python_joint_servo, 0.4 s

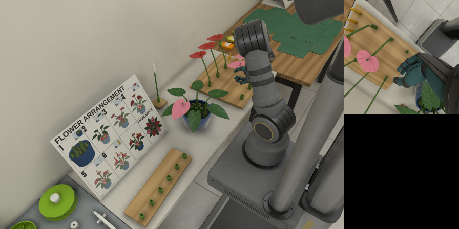R joints 8 27 -55 126 75 42 70, 344 -318 158, 89 -16 -43, -43 3 -90, 18, tips 13 24 104, 17 55 106, 4 55 105. Torso joints 577. Base. Camera -72 602 980, 45 -50 -74, -79 -61 -7
arm.servo_j([0.146, 0.476, -0.968, 2.196, 1.311, 0.737, 1.230])
arm.gripper.move(0.018)
arm.move_thumb(0.013, 0.024, 0.104)
arm.move_index(0.017, 0.055, 0.106)
arm.move_middle(0.004, 0.055, 0.105)
torso.move(0.577)
base.move(0.000, 0.000, 0.000)

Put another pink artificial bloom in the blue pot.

arm.servo_j([0.199, 0.538, -0.936, 2.143, 1.376, 0.735, 1.246])
